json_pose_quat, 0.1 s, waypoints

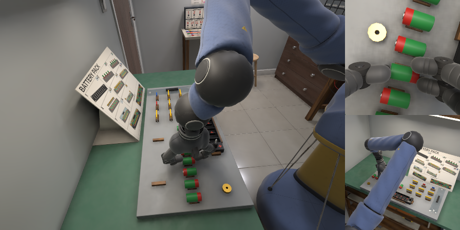R 725 -353 867, -13 -23 -97, -96 29 6, 28, tips 0 -26 158, 15 19 156, -15 30 161. Base. Camera 930 -92 1332, -40 -66 -64, -83 55 -5
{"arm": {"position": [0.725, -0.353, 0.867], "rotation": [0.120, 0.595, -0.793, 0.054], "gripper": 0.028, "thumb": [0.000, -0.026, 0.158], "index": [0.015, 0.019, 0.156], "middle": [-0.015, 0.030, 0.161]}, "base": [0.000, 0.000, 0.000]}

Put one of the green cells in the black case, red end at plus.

{"arm": {"position": [0.719, -0.354, 0.891], "rotation": [0.118, 0.593, -0.794, 0.057], "gripper": 0.013, "thumb": [0.000, -0.017, 0.155], "index": [0.015, 0.018, 0.156], "middle": [-0.015, 0.017, 0.156]}, "base": [0.000, 0.001, 0.000]}
